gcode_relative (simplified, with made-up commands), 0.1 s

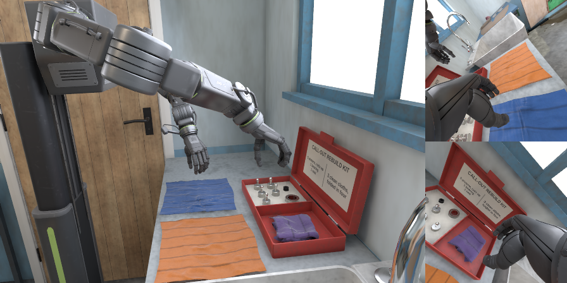R 558 -227 235, 0 0 -100, 100 0 0, 43, tips 13 11 104, 18 67 105, 4 67 105, -11 68 102, -23 70 91. L 351 -6 147, 0 0 -100, -39 92 0, 43, tips 12 -12 104, 18 -67 105, 3 -68 105, -11 -68 102, -23 -69 91. Base. Camera 348 -926 514, 8 96 -28, 99 -9 -5

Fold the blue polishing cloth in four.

T1 G91 G1 X-16.7 Y10.8 Z-7.2 A0.0 B0.0 C0.0 S44.0
T2 G91 G1 X-4.6 Y9.9 Z-2.2 A0.0 B-0.2 C3.2 S43.4
